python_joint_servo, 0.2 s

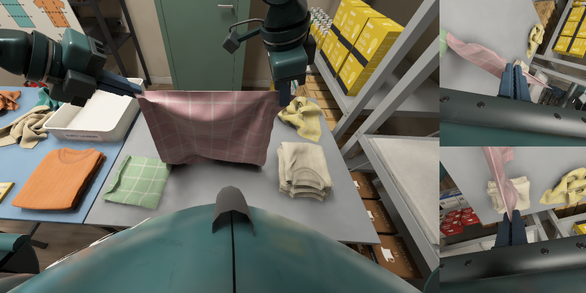R joints 117 25 -101 102 105 -100 -17, 426 -115 1120, 9 -28 -96, 100 2 9, 2. L joints 106 81 -92 130 102 -51 -106, 420 200 1133, 47 -57 -67, 22 -66 72, 2. Torso joints 428. Base. Head 3 51. Camera 105 4 1350, 63 3 -78, 5 -100 0
right.servo_j([2.044, 0.432, -1.761, 1.786, 1.829, -1.748, -0.290])
right.gripper.move(0.002)
left.servo_j([1.848, 1.411, -1.599, 2.263, 1.781, -0.897, -1.847])
left.gripper.move(0.002)
torso.move(0.428)
base.move(0.000, 0.000, 0.000)
head.move(0.052, 0.892)

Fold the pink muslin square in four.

right.servo_j([2.032, 0.445, -1.757, 1.839, 1.855, -1.749, -0.252])
right.gripper.move(0.000)
left.servo_j([1.857, 1.406, -1.590, 2.279, 1.819, -0.988, -1.843])
left.gripper.move(0.000)
